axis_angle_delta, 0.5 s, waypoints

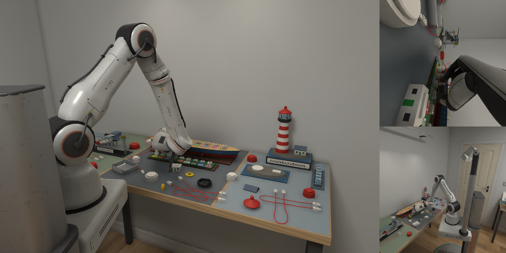R 629 -171 37, 80 -17 -58, 34 92 20, 0, tips 24 52 153, 26 78 156, 9 64 89, -14 61 80, -31 59 72. Base. Camera -574 -410 534, 95 11 -29, 11 -99 -2

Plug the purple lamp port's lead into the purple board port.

position: -0.1 0.0 -0.5; rotation: -0.41 0.91 -0.10 0.2; thumb: 0.4 2.3 -1.3; index: 0.5 -2.3 -1.5; middle: 0.0 0.0 0.0; ring: 0.0 0.0 0.0; little: 0.1 0.0 0.0
base: 0.0 -0.1 0.0
